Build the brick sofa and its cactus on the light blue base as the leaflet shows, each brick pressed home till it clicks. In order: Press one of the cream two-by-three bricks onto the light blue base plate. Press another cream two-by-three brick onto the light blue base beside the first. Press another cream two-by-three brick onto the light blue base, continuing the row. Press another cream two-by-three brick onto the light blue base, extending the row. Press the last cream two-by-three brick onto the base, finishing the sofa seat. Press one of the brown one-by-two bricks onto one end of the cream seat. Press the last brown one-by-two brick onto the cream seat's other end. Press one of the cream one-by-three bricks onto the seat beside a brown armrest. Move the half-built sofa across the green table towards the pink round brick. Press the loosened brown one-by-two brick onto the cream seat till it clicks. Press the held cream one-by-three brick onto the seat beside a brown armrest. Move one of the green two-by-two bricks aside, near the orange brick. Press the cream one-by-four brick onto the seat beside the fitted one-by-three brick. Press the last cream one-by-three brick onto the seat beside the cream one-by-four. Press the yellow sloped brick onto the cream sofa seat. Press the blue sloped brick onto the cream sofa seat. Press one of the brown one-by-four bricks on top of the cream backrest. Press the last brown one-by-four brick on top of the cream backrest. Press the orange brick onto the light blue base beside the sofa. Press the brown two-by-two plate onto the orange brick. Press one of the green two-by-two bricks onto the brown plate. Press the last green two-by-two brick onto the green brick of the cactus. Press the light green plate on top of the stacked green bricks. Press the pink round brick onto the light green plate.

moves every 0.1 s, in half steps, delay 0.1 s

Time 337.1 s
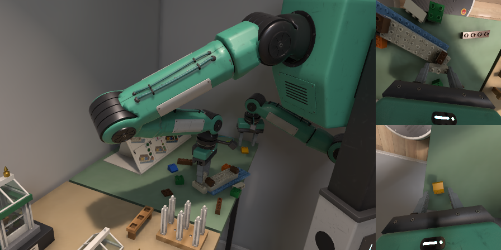C523 R578643545500598521400500497049e657615490 L525644469500600500456500410047e466564403

L504498499498504501500
L510496500498518501500
L514492502500538500500
L524490503500568500500
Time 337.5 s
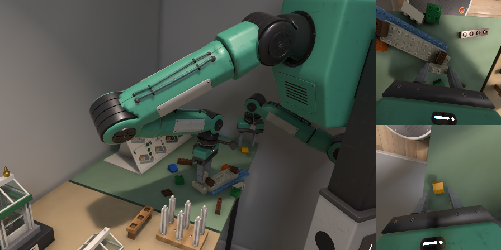C523 R578643545500598521400500497049e657615490 L526644469500600499448499414047e466565403

L532490504500592500500
L537492508500606500500e498514543
L538496510500610500500e498514550
L540498509500612500500
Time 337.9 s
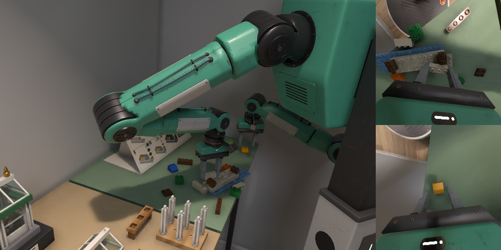C523 R578643545500598521400500497049e657615490 L533643471500600500406500465047e466567409

L539500507500612500500
L539502507500610500500
L536504506500604500500
L528506505500580500500
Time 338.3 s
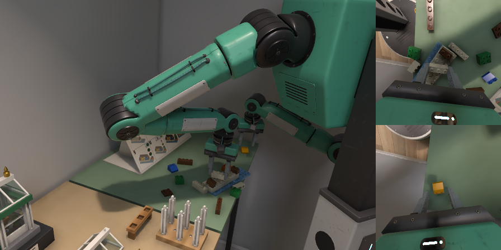C523 R578643545500598521400500497049e657615490 L540643473500600500410500544047e466570419

L519506503500556500500
L510504500502528499500
L504500499502510499500
hold
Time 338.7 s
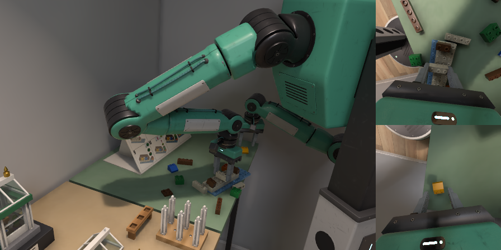C523 R578643545500598521400500497049e657615490 L543645474500600500430500572047e467572425

hold
L495494496500480500500
L483490493500458500500e492484481
L469490487500430500500
